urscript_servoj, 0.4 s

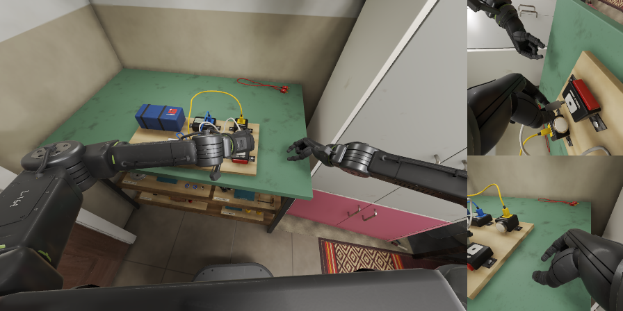R joints 59 78 -86 121 38 -20 95, 477 -215 56, 10 67 -73, 99 -16 -1, 11, tips 13 22 105, 13 56 105, 6 36 62, -8 34 56, -18 33 50. L joints 69 29 -89 116 23 -53 1, 504 -48 88, 71 4 -70, -7 100 -1, 1, tips 13 -31 104, 13 -51 105, 5 -37 55, -8 -35 48, -18 -34 44. Torso joints 671. Base. Head -3 53. Camera 127 -5 532, 60 -3 -80, -5 -100 0
servoj([1.0228, 1.3529, -1.5013, 2.1043, 0.6600, -0.3549, 1.6667]) # right
rq_move(220) # right
set_thumb([0.013, 0.022, 0.105]) # right
set_index([0.013, 0.056, 0.105]) # right
set_middle([0.006, 0.036, 0.062]) # right
set_ring([-0.008, 0.034, 0.056]) # right
set_little([-0.018, 0.033, 0.050]) # right
servoj([1.2043, 0.5011, -1.5485, 2.0195, 0.3998, -0.9278, 0.0262]) # left
rq_move(253) # left
set_thumb([0.013, -0.031, 0.104]) # left
set_index([0.013, -0.051, 0.105]) # left
set_middle([0.005, -0.037, 0.055]) # left
set_ring([-0.008, -0.035, 0.048]) # left
set_little([-0.018, -0.034, 0.044]) # left
set_torso([0.671])
set_base([0.000, 0.000, 0.0000])
set_head([-0.0491, 0.9280])

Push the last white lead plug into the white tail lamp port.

rq_move(218) # right
set_index([0.012, 0.056, 0.105]) # right
set_little([-0.017, 0.033, 0.050]) # right
servoj([1.1295, 0.4946, -1.5730, 2.0432, 0.1342, -0.9648, 0.0437]) # left
rq_move(255) # left
set_thumb([0.013, -0.037, 0.102]) # left
set_index([0.014, -0.045, 0.103]) # left
set_base([0.000, 0.000, -0.0003])
set_head([-0.0461, 0.9280])
